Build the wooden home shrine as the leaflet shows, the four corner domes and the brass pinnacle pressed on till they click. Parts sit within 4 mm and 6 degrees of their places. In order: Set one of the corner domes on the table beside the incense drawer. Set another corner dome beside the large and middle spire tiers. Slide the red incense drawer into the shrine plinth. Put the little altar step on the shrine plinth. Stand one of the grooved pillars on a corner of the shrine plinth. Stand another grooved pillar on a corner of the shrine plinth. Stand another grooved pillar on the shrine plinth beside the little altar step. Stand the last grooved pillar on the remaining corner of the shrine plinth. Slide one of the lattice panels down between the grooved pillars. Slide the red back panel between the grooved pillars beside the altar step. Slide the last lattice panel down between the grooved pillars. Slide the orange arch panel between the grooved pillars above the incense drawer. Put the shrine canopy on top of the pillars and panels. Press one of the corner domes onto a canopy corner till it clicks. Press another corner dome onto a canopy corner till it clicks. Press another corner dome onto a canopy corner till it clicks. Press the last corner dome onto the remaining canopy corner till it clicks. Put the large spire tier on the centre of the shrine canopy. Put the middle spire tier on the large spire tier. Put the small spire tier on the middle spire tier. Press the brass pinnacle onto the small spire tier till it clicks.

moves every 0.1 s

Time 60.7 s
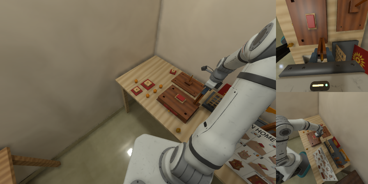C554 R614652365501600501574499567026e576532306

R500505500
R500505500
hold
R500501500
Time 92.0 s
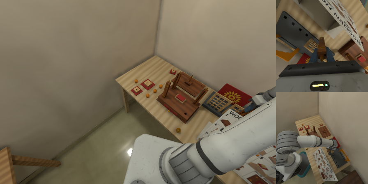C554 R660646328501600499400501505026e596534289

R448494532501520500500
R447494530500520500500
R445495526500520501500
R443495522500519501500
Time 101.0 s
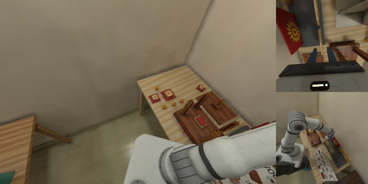C554 R668652293500600500407500463034e600533274

R506507496
R502502499500499500500
hold
hold
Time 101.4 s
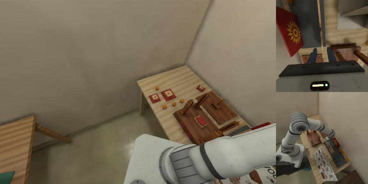C554 R670654292501600500408501460034e602534274

R499505499
R499511499
R500518500
R500523500
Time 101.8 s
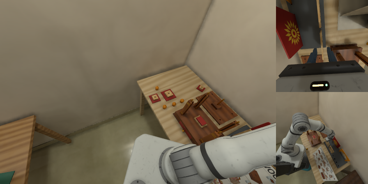C554 R670658291501600500408501460034e604536275

R500523500
R500520500
R500515500
R500511500
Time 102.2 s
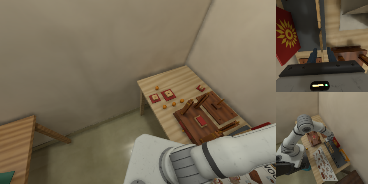C554 R670667291501600500408500460034e609540276

hold
hold
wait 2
R500500500500500500466
hold
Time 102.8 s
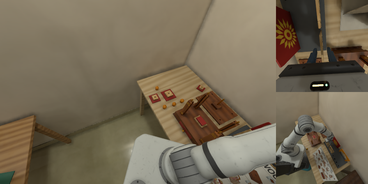C554 R670668291501600500408501460034e610541276

hold
hold
hold
hold
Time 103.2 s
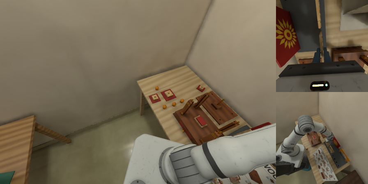C554 R670668292501600500408501460006e610541276

hold
hold
R499499500
R500491500
R500482500
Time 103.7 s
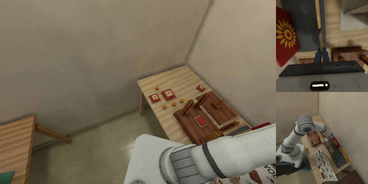C554 R670667291501600500408501460005e609540276

R499476500500501500500
R496473500500503500500
R489465502500510500500
R481457504500517500500
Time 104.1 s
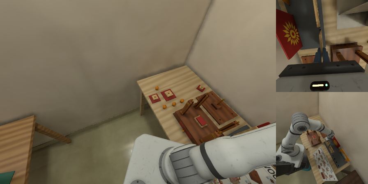C554 R669657292501600500407501464005e601534274

R475451505500522500500
R473449505500524501500
R473448505500524501500
R473448505500524501500
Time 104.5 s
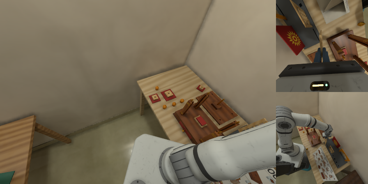C554 R657633294501600500400501501005e583523271

R473447505500524500500
R473447505500525500500
R472448506500526501500
R470450506500527501500
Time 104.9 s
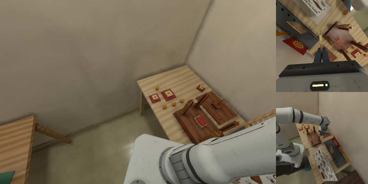C554 R645611296501600500407501537005e564517267

R469459507500528500500
R467470507500529500500
R466483507500530501500
R467494506500530501500
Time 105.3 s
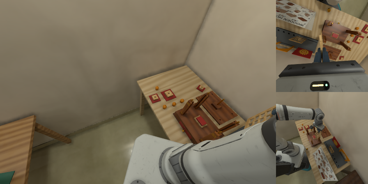C554 R632598299501600500427501569005e549515261

R470501506500527500500
R475504505501523500500
R484509503501515500500
R493512501500507501500
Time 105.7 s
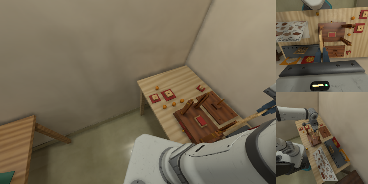C554 R620599301501600500457500590005e541515258

R498508501500503501500
R500503501
hold
hold
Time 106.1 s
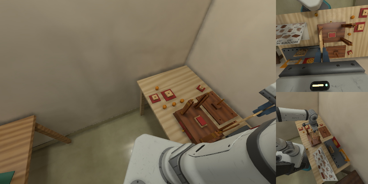C554 R619602301500600500461500592005e542515258

hold
R501502500
R501504499500499500500
R501505499
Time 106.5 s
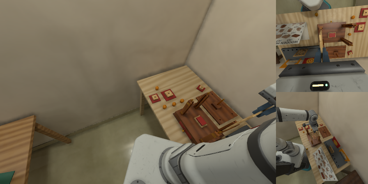C554 R619603301500600500461500592005e542515258

R500505500
R500505500
R500505500
R500506500
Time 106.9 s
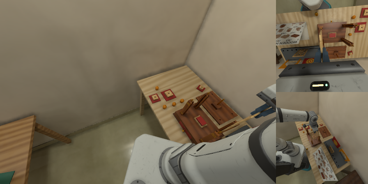C554 R620605301500600500460500592005e543515259

R500506500
R500505500
R500505500
R500505500
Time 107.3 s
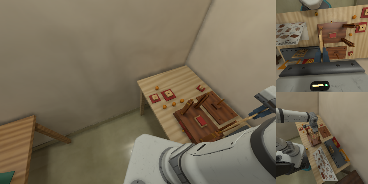C554 R620608301500600500460500592005e544515259

R500505500
R500505500
R500505500
R500505500
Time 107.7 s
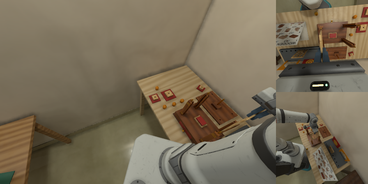C554 R620610301500600500460500592005e545515260

R500505500
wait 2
R500500500
hold
R500501500
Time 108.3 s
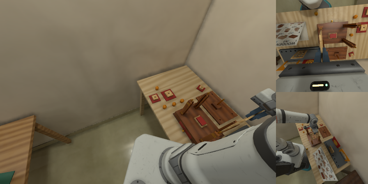C554 R620611301500600500460500592005e545515260

R500509500
R500520500
R500534500
R500543500
